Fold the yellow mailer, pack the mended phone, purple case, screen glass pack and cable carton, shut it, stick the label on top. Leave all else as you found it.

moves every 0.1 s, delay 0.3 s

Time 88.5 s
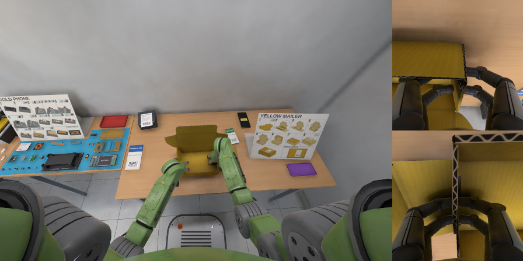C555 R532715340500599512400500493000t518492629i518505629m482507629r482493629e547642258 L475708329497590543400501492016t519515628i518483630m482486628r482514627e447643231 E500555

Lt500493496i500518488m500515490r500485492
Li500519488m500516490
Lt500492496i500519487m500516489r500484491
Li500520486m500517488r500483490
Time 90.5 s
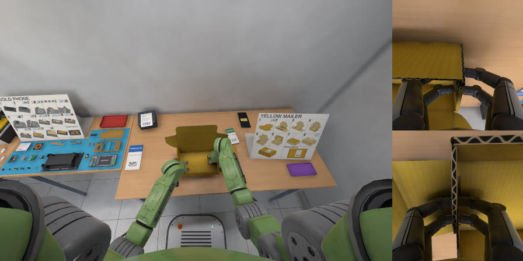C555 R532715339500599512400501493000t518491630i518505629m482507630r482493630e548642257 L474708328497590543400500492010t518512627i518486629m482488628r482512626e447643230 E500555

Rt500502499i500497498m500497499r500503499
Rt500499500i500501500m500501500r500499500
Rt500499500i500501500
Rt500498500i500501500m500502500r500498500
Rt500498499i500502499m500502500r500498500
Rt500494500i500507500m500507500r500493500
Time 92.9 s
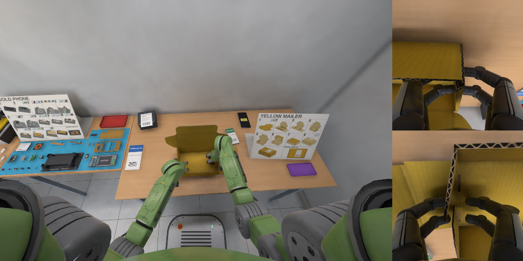C555 R532710339499599510400500493027t518477631i518520630m482521630r482479630e548642257 L474708328497590543400500492009t519512627i518487629m482488628r482512626e447643230 E500555

R476474502497495503500t500505499i500496500m500496500r500505500
R462482505498491506500t500505500i500496500m500496500
R452490506498489508500i500496500m500496500r500505500
R448494506498488509500t500503500i500496500m500496500r500505500 Lt499494497i500515489
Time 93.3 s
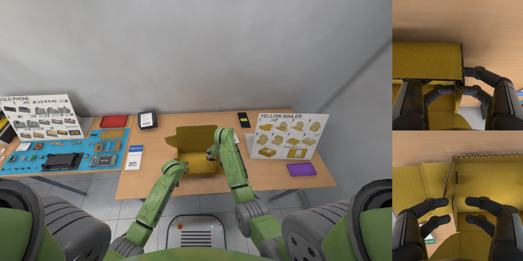C555 R530696338499600508400500493026t518478631i518520630m482521630r482479630e547639259 L474708328497590543400500492009t519512627i518487629m482488628r482512626e447643230 E500555

R446497504499489508500t500503500i500496500m500496500r500505500
R445499502500489507500t500503500i500496500m500496500r500505500
R445501500500489506500t500503500i500496500m500496500r500505500
R446504500500489506500t500504500i500496500m500496500r500505500
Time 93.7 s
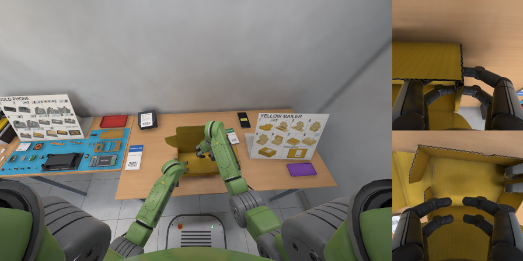C555 R512691341489599503403490479016t518483631i518516630m482516630r482485630e543637266 L474708328497590543400500492006t519512627i518490628m482490627r482511626e447643230 E500555

R450506499500490506500t500504500i500496500m500496500r500505500
R456507499500491506500t500504500i500496500m500496500r500505500
R472510499t500504500i500496500m500496500
R486513500501498502500t500504500i500496500m500495500
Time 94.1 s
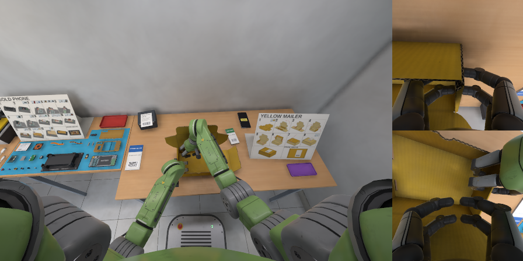C555 R489692341481598500408482465007t518487631i518511630m482512630r482491631e536635272 L474708328497590543400500492006t518511627i518490627m482490627r482511626e447643230 E500555

R497510499t500504500i500496500m500495500
Rt500501499i500498499m500498499r500503498
Rt501502498i500496498m500496497r500505497
hold
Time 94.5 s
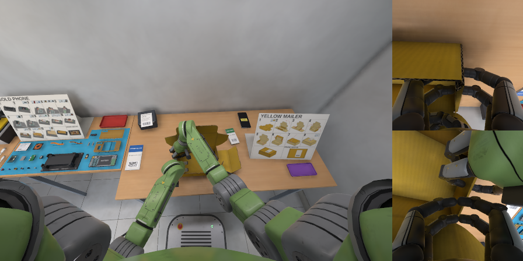C555 R476696341477597498412478457000t518492631i518507630m482508631r482494631e531634276 L474708328497590543400500492006t518511627i518490627m482489627r482511626e447643230 E500555

Rt500502499m500496498 Lr499485492
Lm499518485r499485492
Lt501494496m499518485r499485492
R501499497m500497498r500504498 Li499514490m499518485r499485492
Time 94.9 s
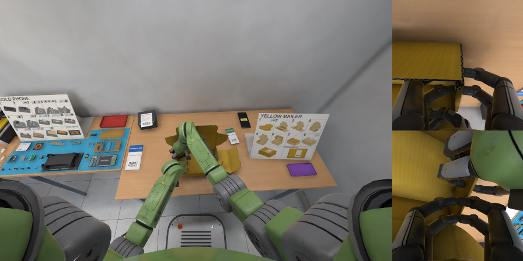C555 R476697341476597499413478457000t519493630i518506630m482507630r482495631e531634276 L474708328497590543400500492006t518511627i518490627m482490627r482511626e447643230 E500555

Li499514490m499518485r499485492
Li499514490m499518485r499485492
Lt499494497i499514490m499518485r499485492
Rr500503498 Li499514490r499485492
Li499514490r499485492
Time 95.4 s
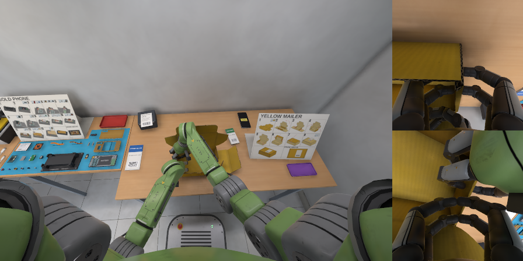C555 R476697341476597499413478457000t518493631i518506630m482507630r482495631e531634275 L474708328497590543400500492006t519511627i518490627m482490627r482511626e447643230 E500555

R501503498 Li499514490m499518485r499485492
R501506497i500498499m500498499 Li499514490m499518485r499485492
R501508497 Lm499518485
R501509497500499500500t500501499m500498499 Li499514490m499518485r499485492
R501511497 Li499514490m499518485r499485492
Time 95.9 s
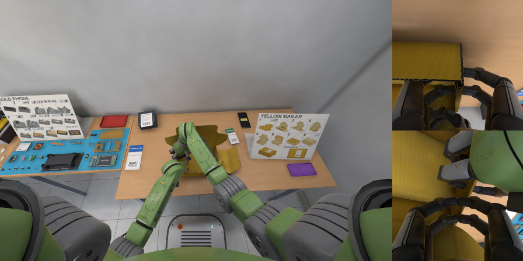C555 R476697341476597499413478457000t518493631i518506630m482507630r482495631e531634275 L474708328497590543400500492005t518511627i518490627m482490627r482511626e447643230 E500555

R502514496 Li499513490r499484492
R502517495i500498499 Lr499484492
R502520494 Li499513491m499517485r499484492
Rm500498502 Lt500494496i499513491m499517485r499484492
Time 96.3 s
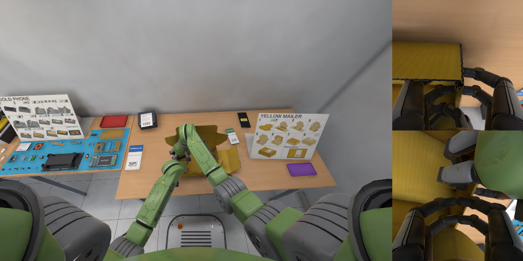C555 R476699341475597499413478456000t518493631i518505630m482507628r482495630e531635275 L474708329497590543400500492005t518511627i518490628m482490627r482511626e447643231 E500555

Li499513491m499517485r499484492
Li499513491m499517485r499484492
Li499513491m499517485r499484492
Li499513491m499517485r499484492
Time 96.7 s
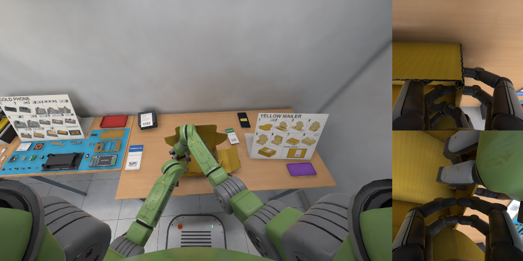C555 R476699341474597500413477456000t518493630i518506628m482508627r482495629e531635276 L474708329497590543400500492005t518511627i518490628m482490627r482512626e447643232 E500555

Li499513491m499517485r499484492
Li499513491m499517485r499484492
L501501500i499513491m499517485r499484492
L501503500i499513491m499517485r499484491
L501505500i499513491m499517485r499484491
L501507500i499512491r499484491
Li499512492m499517485r499484492
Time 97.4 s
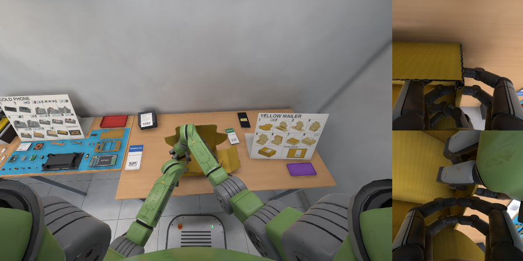C555 R476699342474597500413476456000t518493630i518506628m482508627r482495629e531635276 L474708329497590543400500492005t518511627i518490628m482490627r482512626e447643232 E500555

Li499512492m499517485r499484492
Li499512493m499517486r499484492
Li499512493m499517486r499484492
Ri500499501 Li499512493m499517486r499484492
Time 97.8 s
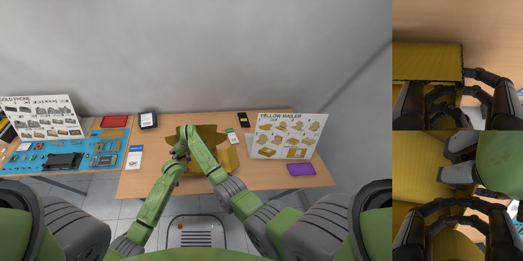C555 R476699342474597500413477456000t518493630i518505628m482507627r482495629e531635276 L474709330497590544400500492005t518512626i518491627m482490626r482512626e447643232 E500555

hold
hold
L500508499t500495498i499510494m499515487r499486494
L500509499t500497499i499506496m499513489r499489496
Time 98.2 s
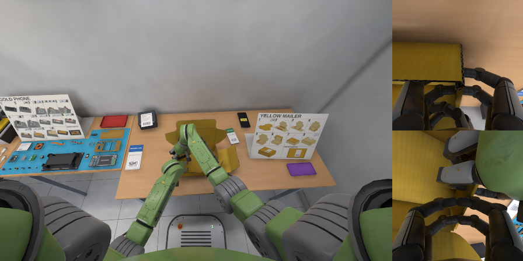C555 R476699342474597500413477456000t518493630i518505628m482507627r482495629e531635276 L474709330497590543400500492005t518512626i518491627m482490626r482512626e447643232 E500555

Rt500500499 L500511499t500499500i499504498m499511491r499492498
L500512499t500499501i499502499m499509492r499493499
Lt500500501i499500501m499507495r499494499
Li499498502m499506497r499493498
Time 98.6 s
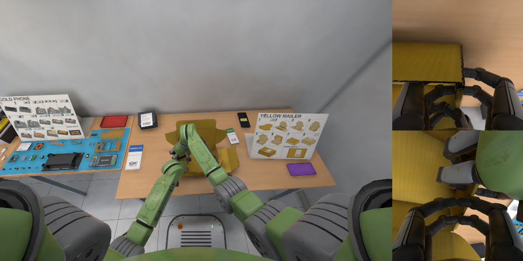C555 R476699342474597500413477456000t518493630i518505628m482507627r482495629e531635276 L474709330497590544400500492006t518512626i518491627m482490626r482512626e447643232 E500555

Li499497502m499505498r499493497
Rt500501500 Li499498501m499504498r499493497
Lt500500501i500503497m499503500r499494498
Lm499503500r499495499
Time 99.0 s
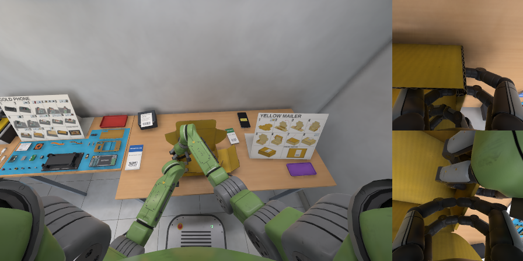C555 R476700342474597500413477456000t518492629i518505628m482507627r482495629e531635276 L474710330497590544400500492007t518513627i518490628m482491624r482513627e447643232 E500555

Lt500501500i500502498m499502500r499496499
Ri500499501 L500505500t500501500i500499500m499501500r499497499
L500506500i500498501m499500501r498498500
L500506500t500501500m500498503r500499500
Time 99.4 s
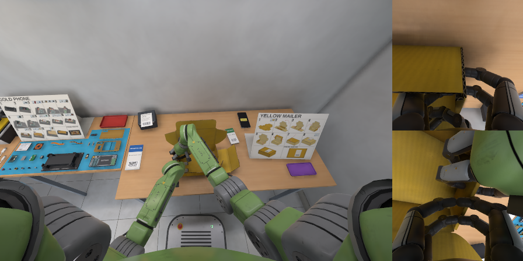C555 R476700341474597500413477456000t518492630i518505628m482507627r482495629e531635276 L474711329497590543400500492007t518514628i518491626m482490624r482513627e447643232 E500555

L500505500t500496500i500504500m500503502r500494500
Rt500502500 L500504500i500504500
hold
Lm500504500
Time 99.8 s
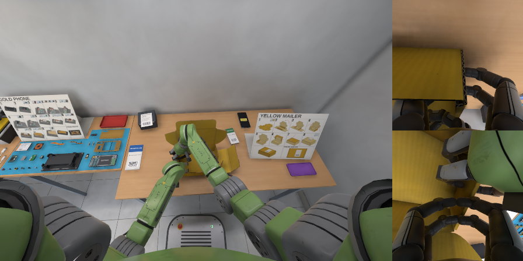C555 R476700341474597500413477456000t518492630i518505628m482507627r482495629e531635276 L474712329497590543400500492010t518515628i518489627m482489626r482513627e447643232 E500555

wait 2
L500499500m500503499
L500494500
Rm500499502 L500490501
Rt500501499 L500487501r500494497
L500490501t500498499
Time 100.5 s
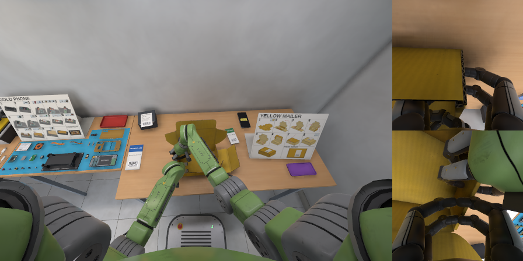C555 R476700342474597500413477456000t518493630i518505628m482507627r482495629e531635276 L474712329497590543400500492006t518513629i518491628m482491628r482512629e447643232 E500555

hold
Rt500501500 Lm500504497
hold
hold
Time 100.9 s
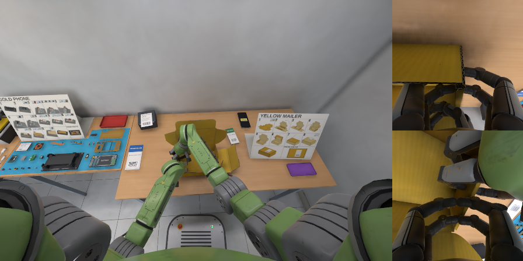C555 R476700341474597500413477456000t518493630i518505628m482507626r482495629e531635276 L474708329497590543400500492006t518513629i518490629m482490629r482512630e447643231 E500555

R502518494r500503500 L500500501t500497498i500505497m500506496r500491495
L500503501t500496498i500506497m500507496r500491494
R502519494 L500505501
R502520494498499498500 L500506501
L500506501
Rm500499503 Li500505498
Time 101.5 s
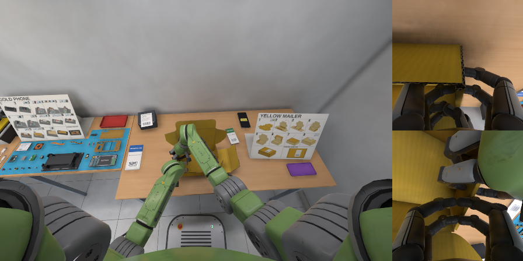C555 R476700342474597500413477456000t518493630i518505628m482507626r482495629e531635276 L474709329497590543400500492005t518512629i518491628m482491628r482512629e447643232 E500555

hold
L500506500t500497499
hold
hold
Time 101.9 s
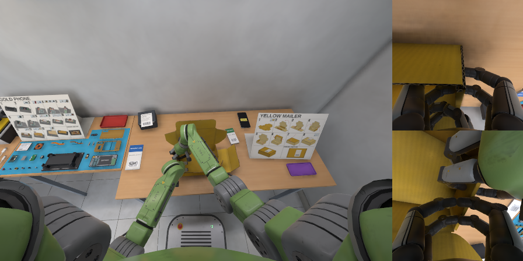C555 R476700342474596499414476456000t518493630i518505628m482507626r482495629e531635277 L474709330497590544400500492005t518512628i518491628m482491628r482512629e447643232 E500555

hold
hold
hold
Li500506497m500507495r500490495
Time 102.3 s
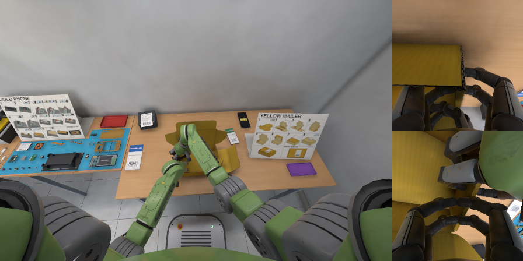C555 R476700342474596499414476456000t518493630i518505628m482507626r482495629e531635277 L474709329497590543400500492005t518512628i518491628m482491628r482512628e447643232 E500555

Lm500508495
R503515494
R504497496
R508478498499501497500
R517467502501505497500t500496500i500504501m500505503r500496500
R530468501501509496500t500486502i500515502m500515502r500484501
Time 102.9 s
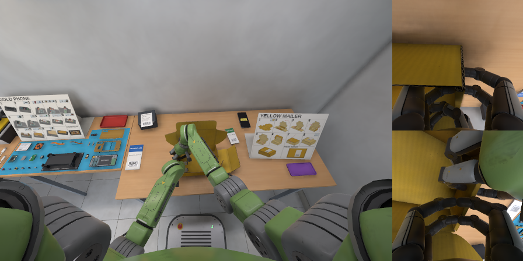C555 R476700341474597499414476456000t518492630i518505628m482507626r482494630e531635276 L474709329497590543400500492005t518512628i518491628m482491628r482512628e447643232 E500555

R543477498500512495500t500480500i500522501m500521501r500476500
R551483497500513494500t500483500
R554487496500514493500
R555488496500515493500t500497500r500496500
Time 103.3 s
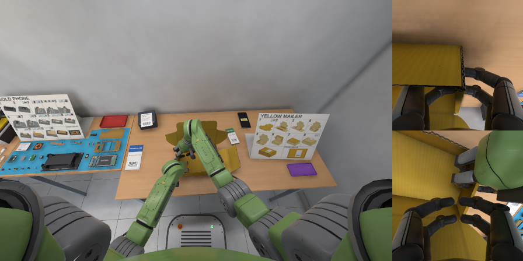C555 R485689340478598501409480463013t518484631i518513631m482516631r482487631e534635273 L475709329497590543400501492005t518512628i518491628m482491628r482512628e447643231 E500555

R554489497500515493500m500501500
R553492498500513493500t500501500
R552496499499508495500m500499500
R552500499498504496500
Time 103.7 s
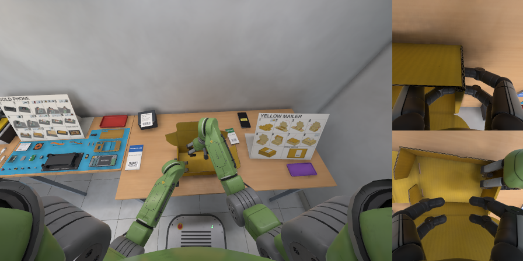C555 R507683340487599506402488482041t518471631i518528631m482529631r482471631e541636266 L474709329497590543400501492005t518512628i518491628m482491628r482512628e447643231 E500555

R551504500497501496500r500501500
R550506501497500496500m500499500
R549506501497500497500
R549506501498501497500
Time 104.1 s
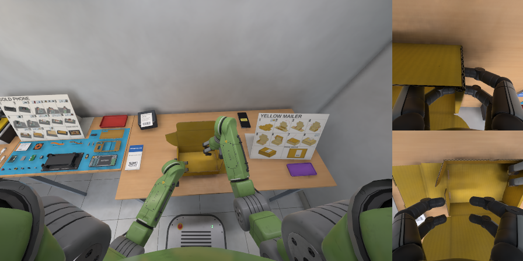C555 R528682339493600505400494492040t518472631i518528631m482529631r482471631e546636263 L474709329497590543400501492005t518512628i518491628m482491628r482512628e447643231 E500555

R549506501498501496500
R545506501498500496500
R529503501
R512501500 Lt500498501m500509494
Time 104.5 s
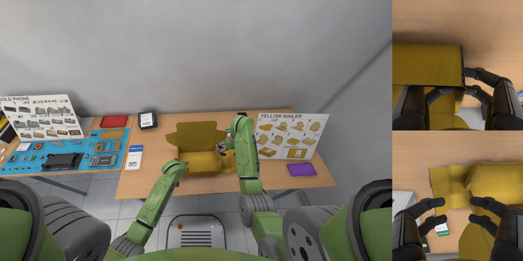C555 R549684340497600502400497493040t518472631i518528631m482528631r482472631e550635263 L474709329497590543400500492005t518512628i518491628m482491628r482512628e447643231 E500555

hold
hold
hold
Lt500497499
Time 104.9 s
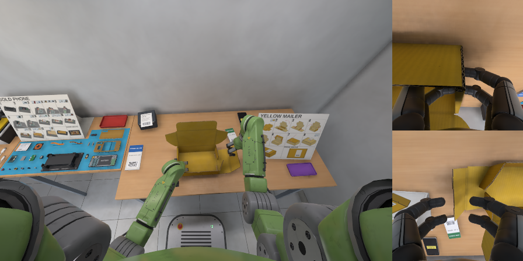C555 R559686340500600500400500492040t518472631i518528631m482528631r482472631e552635265 L474709329497590543400500492005t518512628i518491628m482491628r482512628e447643231 E500555

hold
R499500500
hold
hold
hold
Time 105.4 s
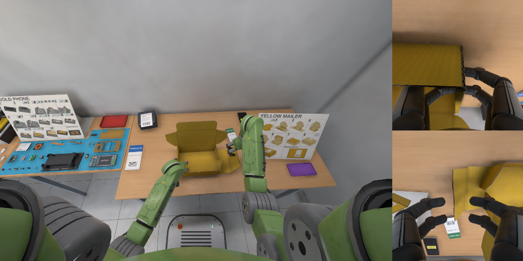C555 R559686340500600500400500493040t518472631i518528631m482528631r482472631e552635265 L474709329497590543400500492005t518512629i518491628m482491628r482512628e447643231 E500555

R501510499
R502521499500501500500
R502526499
R501525500
R500525499
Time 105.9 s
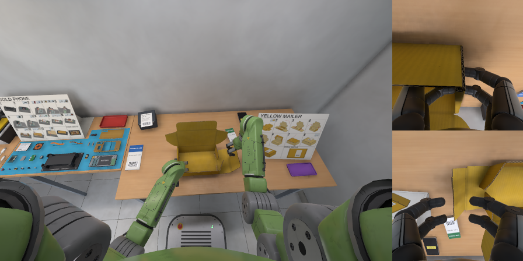C555 R559687341500600500400500492040t518472631i518528631m482528631r482472631e552635265 L474709329497590543400500492005t518512629i518491628m482491628r482512628e447643231 E500555

R500524499t500503500i500497500m500497500r500503500
R498515499t500505500i500495500m500495500r500505500
R497505499i500495500m500495500r500505500
R497499500t500503500i500495500m500495500r500505500
